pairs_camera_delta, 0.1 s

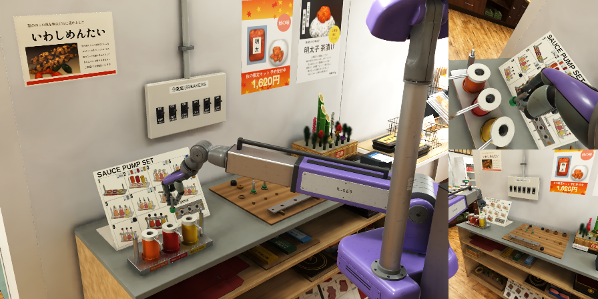R -182 187 1583, 1 93 36, -94 -11 32, 0, tips 15 41 121, 23 61 123, 5 48 121, -8 29 65, -17 31 57. Base. Camera 925, 0 -93 -36

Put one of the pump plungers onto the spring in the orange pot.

position x=-34 y=+16 z=-45 rotation rx=-0.1 ry=-3.9 rz=-1.0 thumb thumb_x=+3 thumb_y=+15 thumb_z=-7 index index_x=-2 index_y=-11 index_z=-3 middle middle_x=+0 middle_y=-5 middle_z=-3 ring ring_x=+0 ring_y=+0 ring_z=-1 little little_x=+0 little_y=+0 little_z=+1 | base forward=+0 left=+0 turn_left=+0.0
